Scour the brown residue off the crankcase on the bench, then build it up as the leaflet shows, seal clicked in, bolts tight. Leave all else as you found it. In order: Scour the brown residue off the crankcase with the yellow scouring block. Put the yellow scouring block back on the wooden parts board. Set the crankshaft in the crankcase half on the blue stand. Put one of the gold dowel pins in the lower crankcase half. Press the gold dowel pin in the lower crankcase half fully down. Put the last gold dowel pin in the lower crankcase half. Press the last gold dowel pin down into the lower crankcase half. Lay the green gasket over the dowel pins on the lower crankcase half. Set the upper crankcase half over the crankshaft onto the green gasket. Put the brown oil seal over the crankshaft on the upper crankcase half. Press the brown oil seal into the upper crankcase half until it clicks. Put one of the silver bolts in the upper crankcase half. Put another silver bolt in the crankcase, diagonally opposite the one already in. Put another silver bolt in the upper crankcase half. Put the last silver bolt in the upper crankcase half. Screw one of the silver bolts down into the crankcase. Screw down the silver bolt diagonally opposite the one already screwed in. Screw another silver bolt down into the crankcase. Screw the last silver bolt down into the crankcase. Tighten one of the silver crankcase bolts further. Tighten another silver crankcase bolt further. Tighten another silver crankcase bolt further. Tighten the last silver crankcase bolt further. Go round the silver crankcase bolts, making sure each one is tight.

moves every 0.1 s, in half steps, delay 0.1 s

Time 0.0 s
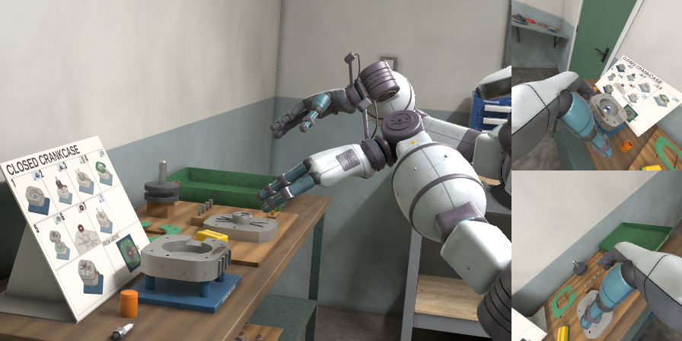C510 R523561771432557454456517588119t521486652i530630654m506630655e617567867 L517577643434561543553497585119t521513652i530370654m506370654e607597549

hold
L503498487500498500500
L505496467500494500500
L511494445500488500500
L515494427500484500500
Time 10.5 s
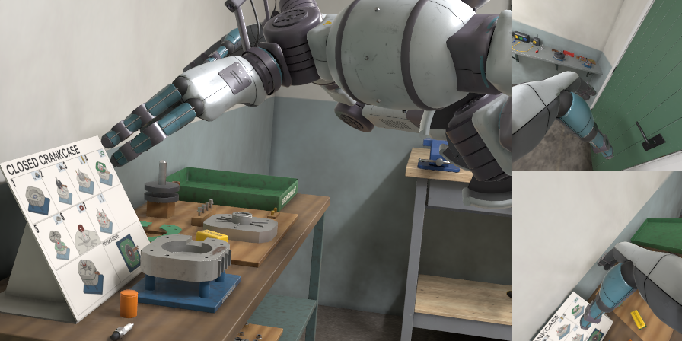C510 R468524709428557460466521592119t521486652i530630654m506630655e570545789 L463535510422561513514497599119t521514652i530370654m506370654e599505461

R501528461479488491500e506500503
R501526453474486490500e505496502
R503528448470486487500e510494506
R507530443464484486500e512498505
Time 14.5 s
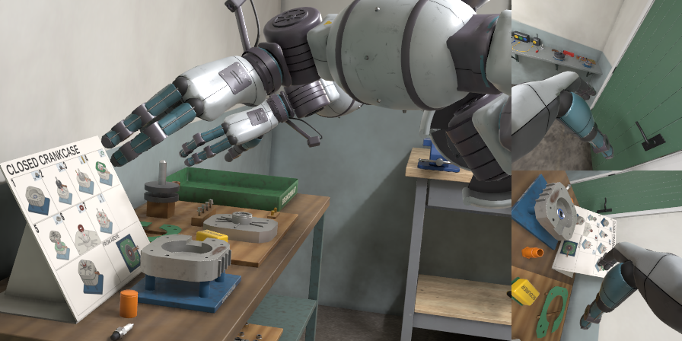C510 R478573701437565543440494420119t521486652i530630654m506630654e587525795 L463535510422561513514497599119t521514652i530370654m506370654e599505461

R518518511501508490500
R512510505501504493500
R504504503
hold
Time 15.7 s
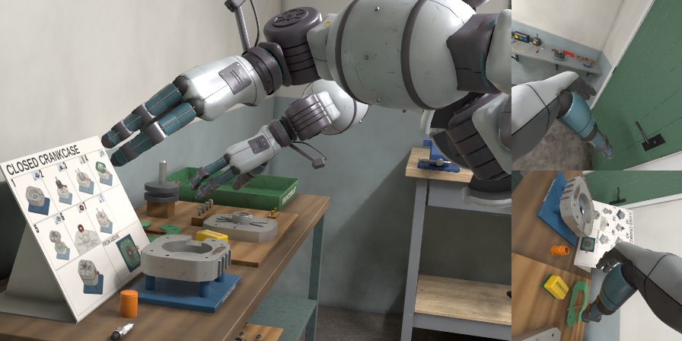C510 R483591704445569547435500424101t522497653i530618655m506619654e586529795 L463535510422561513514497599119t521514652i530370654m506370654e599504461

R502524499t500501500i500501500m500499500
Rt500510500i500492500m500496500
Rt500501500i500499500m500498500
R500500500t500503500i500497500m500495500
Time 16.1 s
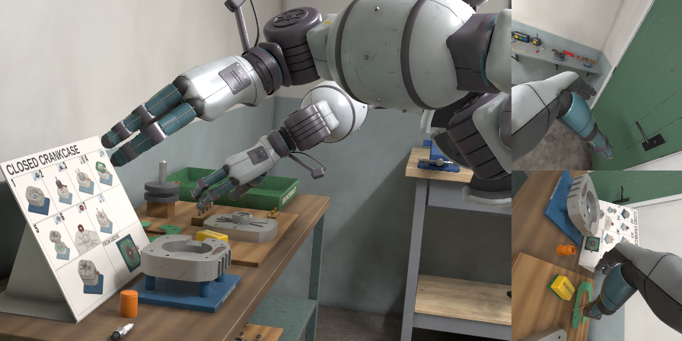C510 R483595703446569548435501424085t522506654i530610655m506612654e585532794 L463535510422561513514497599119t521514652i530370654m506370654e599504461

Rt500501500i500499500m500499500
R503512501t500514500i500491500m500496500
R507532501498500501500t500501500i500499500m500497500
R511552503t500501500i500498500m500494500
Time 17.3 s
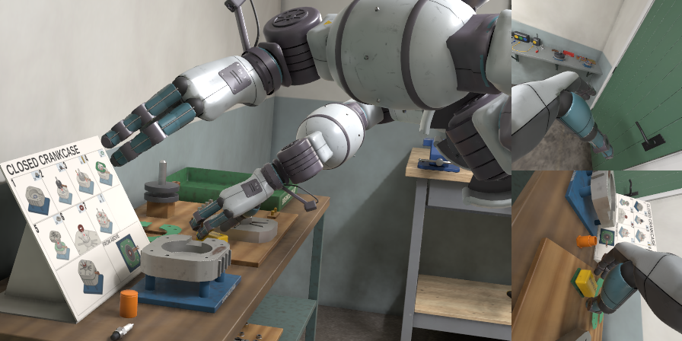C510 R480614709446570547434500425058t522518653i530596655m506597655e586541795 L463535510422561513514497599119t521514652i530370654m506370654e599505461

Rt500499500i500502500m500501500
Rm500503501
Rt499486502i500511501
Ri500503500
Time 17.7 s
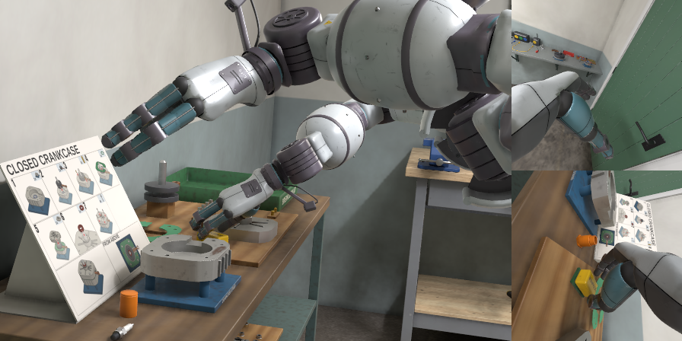C510 R480615709446569547434500425053t522522653i530595655m506596654e586541795 L463535510422561513514497599119t521514652i530370654m506370654e599505461

Rt500499500
R500504500
R500508500
R500512500
R500512500
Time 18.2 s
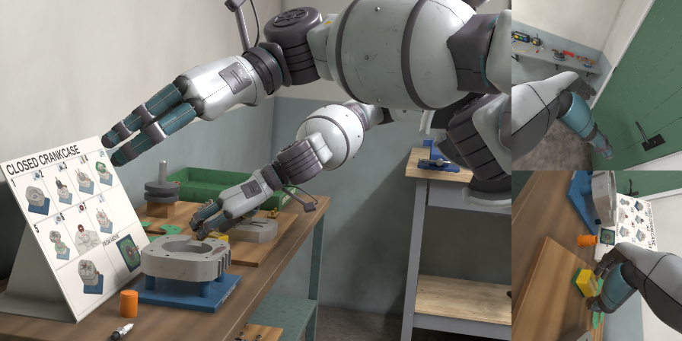C510 R480615709446569547434500425057t521519653i530597655m506596655e586541795 L463535510422561513514497599119t521514652i530370654m506370654e599505461

R500514500
R500514500
R500512500
R500510500
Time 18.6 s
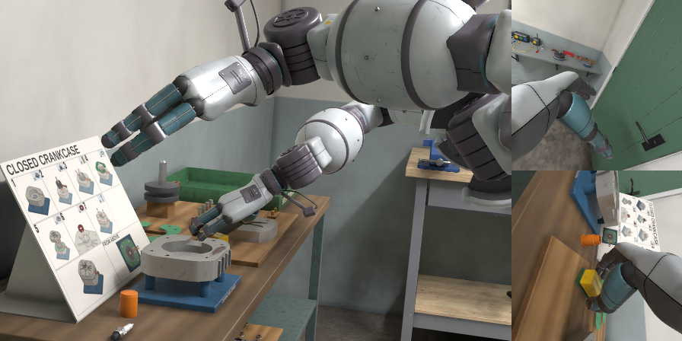C510 R480618709446570547434500425057t521519653i530597655m506596655e585543795 L463535510422561513514497599119t521514652i530370654m506370654e599505461

hold
R500504500
hold
hold
hold
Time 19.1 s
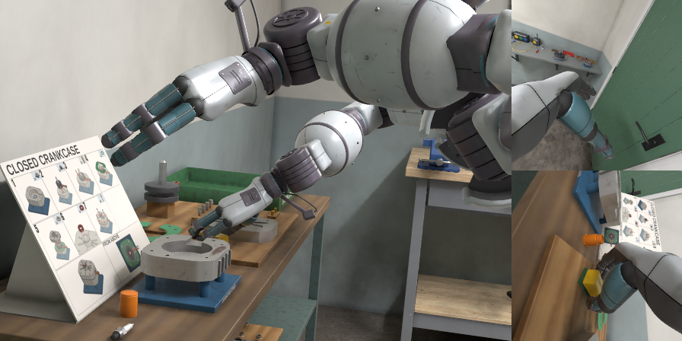C510 R480619709446569547434500425057t521519653i530597655m506596655e585543794 L463535510422561513514497599119t521514652i530370654m506370654e599505461

Rt500503500i500497500m500497500
Rt500507500i500493500m500493500
Rt500510500i500490500m500490500
Rt500511500i500489500m500489500
Rt500511500i500489500m500489500
Rt500510500i500495500m500495500
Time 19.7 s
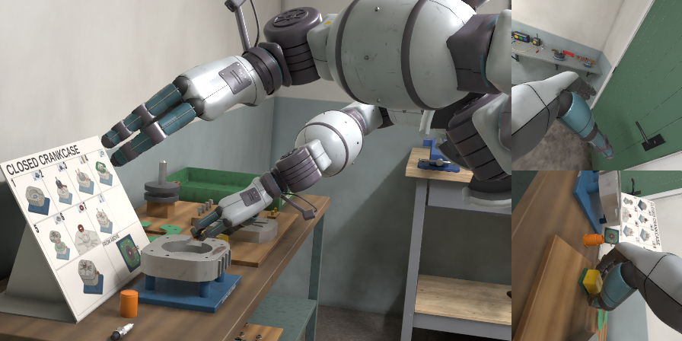C510 R480619709446569547434500425041t522527653i530589655m506588655e585543794 L463535510422561513514497599119t521514652i530370654m506370654e599505461

Rt500505499i500497499m500498499
Rt502520494i500488496m500494497
Rt504534487i500478492m500488494
Rt504539485i500475491m500486494
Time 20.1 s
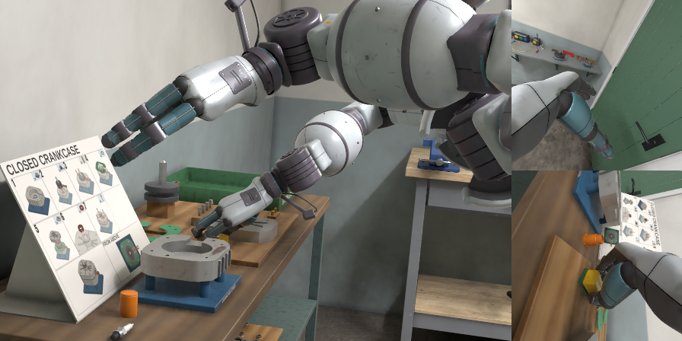C510 R480619709446569547434500425034t521530654i530584655m506585655e585543794 L463535510422561513514497599119t521514652i530370654m506370654e599505461

Rt504540485i499473491m501484494
Rm501485495
hold
hold
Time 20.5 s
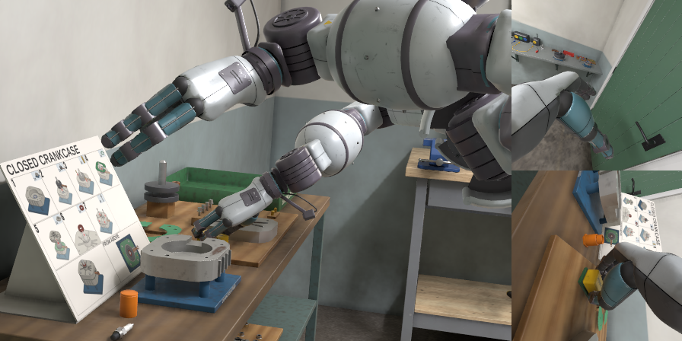C510 R480619709446570547434500425032t522532653i529583654m506584654e585543794 L463535510422561513514497599119t521514652i530370654m506370654e599505461

R500478500
R500454496
R502430483500496500500e502462503
R507418467500492500500e492456498
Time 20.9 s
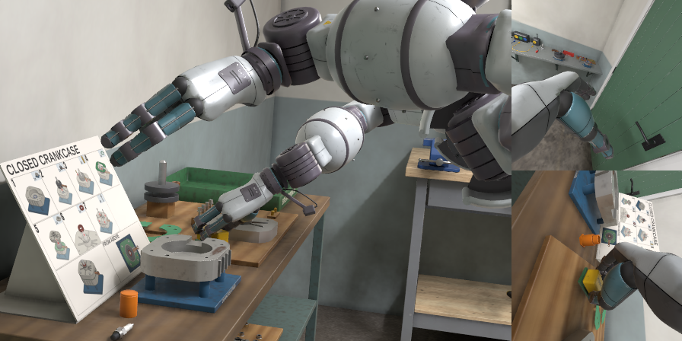C510 R480615709446570547434500425032t522532653i529583654m506584655e586542795 L463535510422561513514497599119t521514652i530370654m506370654e599505461

R508410452500488500500e486452496
R511410441499486498500e479456491
R514418426500484500500e466454489
R517432415500480500500
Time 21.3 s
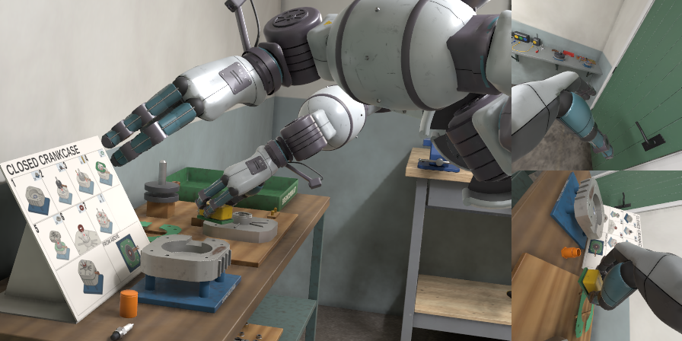C510 R482598700443570543440499420032t522532653i529583654m506584655e584533794 L463535510422561513514497599119t521514652i530370654m506370654e599505461

R518456401500476500500
R518476396500472500500
R519494391500470500500e426484466
R520502393500470500500
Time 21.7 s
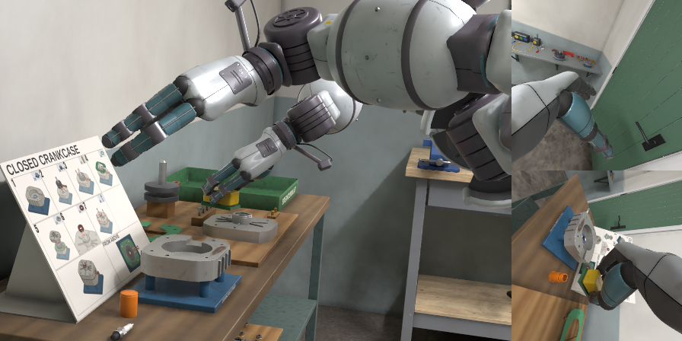C510 R485588680436570533454500411032t522532653i529583654m506584655e572527790 L463535510422561513514497599119t521514652i530370654m506370654e599505461

R518510393500472500500
R519516398499476498500
R517522415499480498500e431510458
R512528436500484500500e448516469
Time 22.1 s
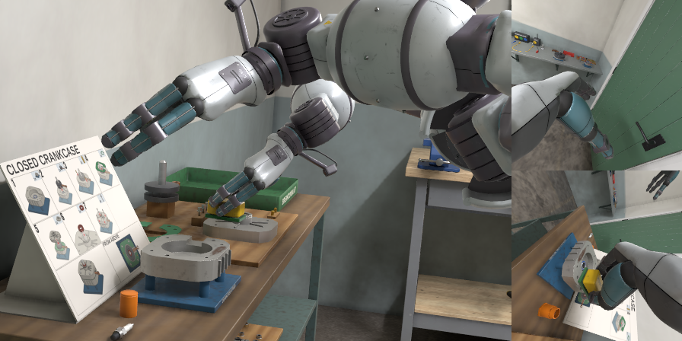C510 R488589658431570521471500404032t522532653i529583654m506584655e556526781 L463535510422561513514497599119t521514652i530370654m506370654e599505461

R506534465e469524481
R502532487498496501500
R502524499
hold
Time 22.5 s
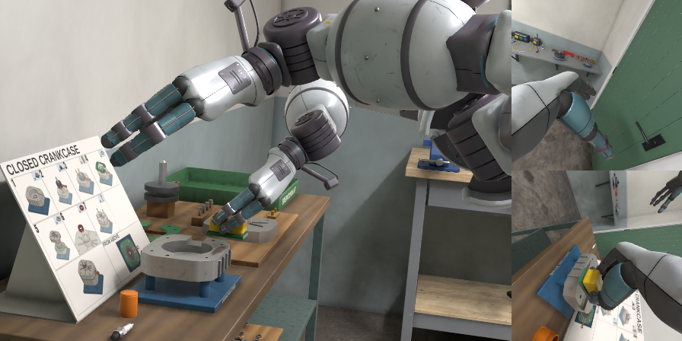C510 R490596649430570516478501402032t522532653i529583654m506584655e548530776 L463535510422561513514497599119t521514652i530370654m506370654e599505461

hold
hold
R500500500
R500504500t503539486
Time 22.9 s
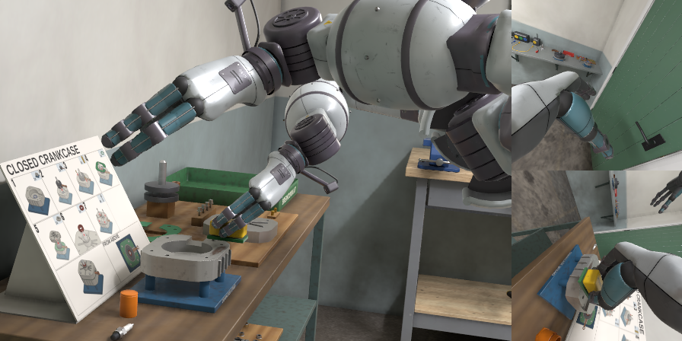C510 R490597649430570515478500402032t522532653i529583654m506584655e548532776 L463535510422561513514497599119t521514652i530370654m506370654e599505461

R501508502
R500512500
R500512500
R500512500
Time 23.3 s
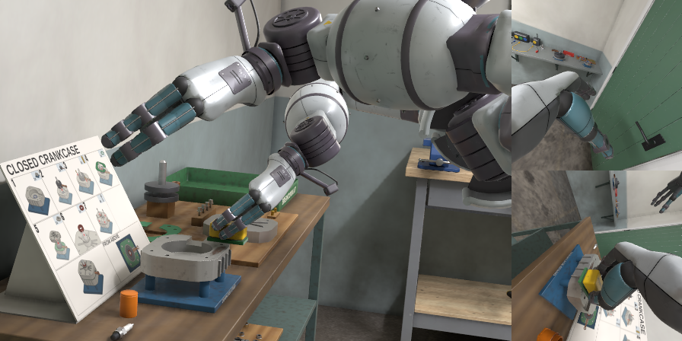C510 R490598649430570515478500402032t521532653i529583654m506584655e548533776 L463535510422561513514497599119t521514652i530370654m506370654e599505461

R500512500
R500512500
R500500500
hold
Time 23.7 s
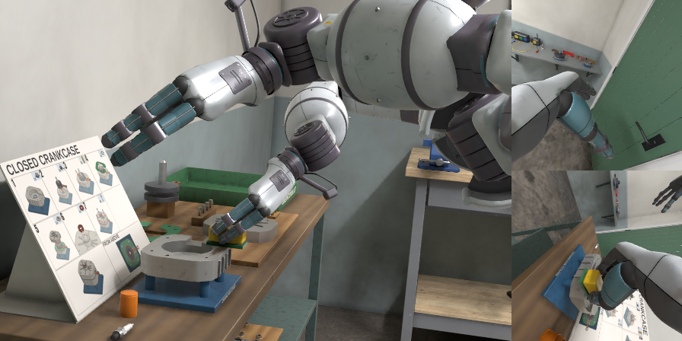C510 R490600649430569515478500402032t521532653i529583654m506584655e548535776 L463535510422561513514497599119t521514652i530370654m506370654e599505461

hold
hold
hold
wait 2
R499502498
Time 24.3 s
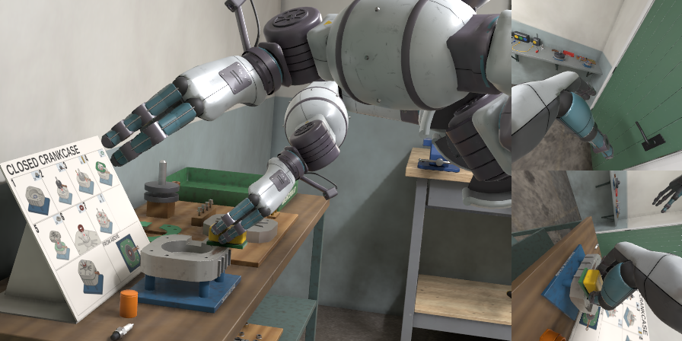C510 R490600649430570515478500402032t521532653i529583654m506584655e548535776 L463535510422561513514497599119t521514652i530370654m506370654e599505461

R501506497
R501508497
R501510497
R497508490
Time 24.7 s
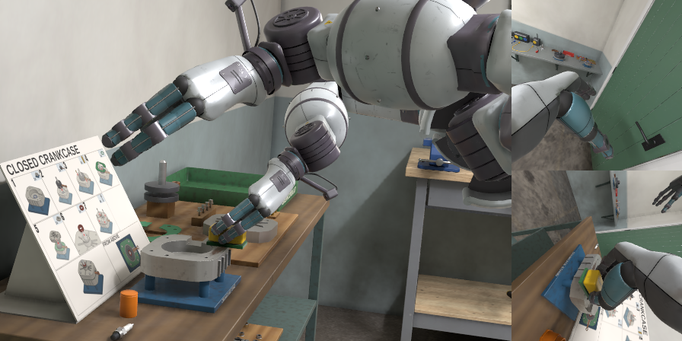C510 R490600649430569515478500402032t520532653i529583654m506584655e548535776 L463535510422561513514497599119t521514652i530370654m506370654e599505461

R493508479
R488508458
R481508437
R476510424
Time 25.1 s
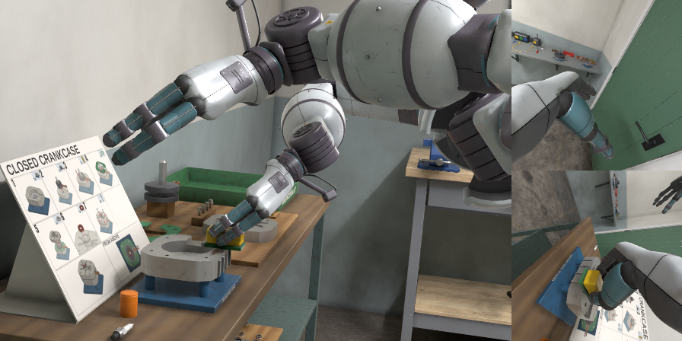C510 R489600644430569515478499402032t520531653i529582654m506584654e544536773 L463535510422561513514497599119t521514652i530370654m506370654e599505461

R474510421
R478508432
R485510449
R492510477
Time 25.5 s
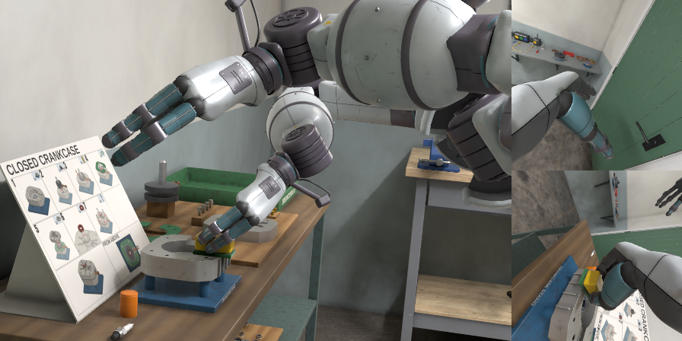C510 R484600630430569515478500402032t519531653i528582654m506583654e530539760 L463535510422561513514497599119t521514652i530370654m506370654e599505461

R501508506
R509508536t507541485i501476491
R516510562
R521510578
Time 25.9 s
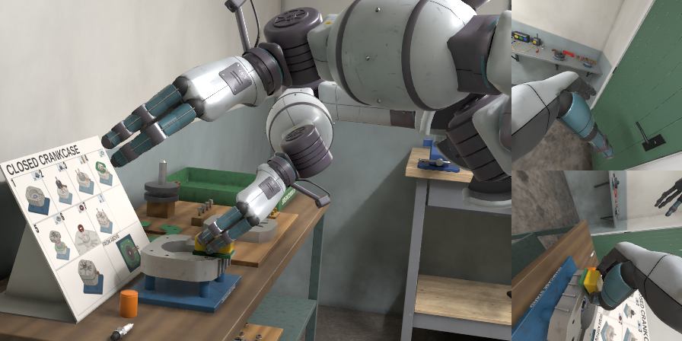C510 R485600631429569515479499402032t520531653i529582654m506583654e530540760 L463535509422561513514497599119t521514652i530370654m506370654e599505461

R523510583
R520510573
R514510554
R503510526
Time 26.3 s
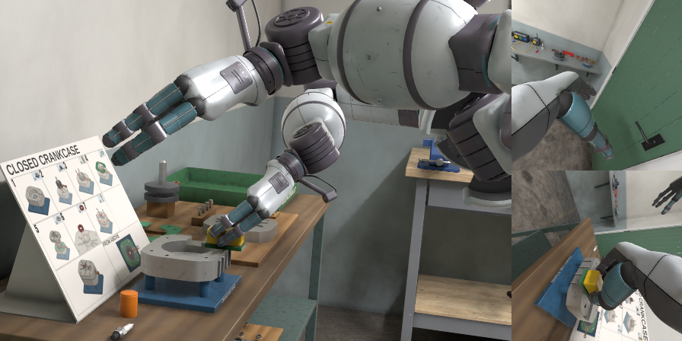C510 R489600646429569515479499402032t520531653i530582654m506584654e545540773 L463535510421561513514497599119t521514652i530370654m506370654e599505461

R495510496
R486510467
R478510441
R476510424
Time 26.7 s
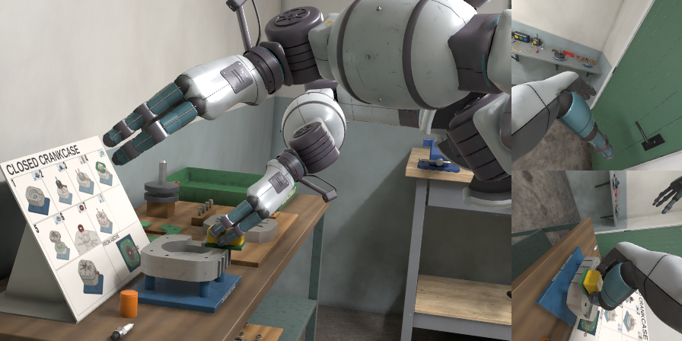C510 R489600644429569515478499402032t520531653i530582654m506583654e545540774 L463535510422561513514497599119t521514652i530370654m506370654e599505461

R475510418
R479510429
R485510449
R493510479t508541485i500476492m500486495
